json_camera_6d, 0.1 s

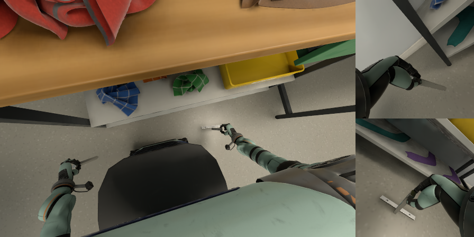R 279 69 886, -34 9 94, -5 -100 8, 3, tips 13 28 104, 14 50 105, 5 38 53. L -437 203 607, -13 8 99, 54 84 0, 2, tips 12 -33 103, 17 -45 104, 3 -51 106. Base. Head -15 55. Camera 1011, 13 -9 -99
{"right": {"position": [0.279, 0.069, 0.886], "rotation": [-0.941, 0.017, -0.339, -0.047, -0.996, 0.081], "gripper": 0.003, "thumb": [0.013, 0.028, 0.104], "index": [0.014, 0.050, 0.105], "middle": [0.005, 0.038, 0.053]}, "left": {"position": [-0.437, 0.203, 0.607], "rotation": [0.832, -0.532, 0.159, 0.538, 0.843, 0.001], "gripper": 0.002, "thumb": [0.012, -0.033, 0.103], "index": [0.017, -0.045, 0.104], "middle": [0.003, -0.051, 0.106]}, "base": [0.000, 0.000, 0.000], "head": [-0.263, 0.960]}

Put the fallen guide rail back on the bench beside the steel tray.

{"right": {"position": [0.279, 0.069, 0.886], "rotation": [-0.941, 0.016, -0.339, -0.046, -0.996, 0.078], "gripper": 0.000, "thumb": [0.014, 0.042, 0.099], "index": [0.015, 0.036, 0.100], "middle": [0.005, 0.038, 0.053]}, "left": {"position": [-0.437, 0.203, 0.607], "rotation": [0.832, -0.532, 0.159, 0.539, 0.843, -0.001], "gripper": 0.000, "thumb": [0.010, -0.043, 0.099], "index": [0.017, -0.045, 0.104], "middle": [0.004, -0.041, 0.101]}, "base": [0.000, 0.000, 0.000], "head": [-0.262, 0.960]}
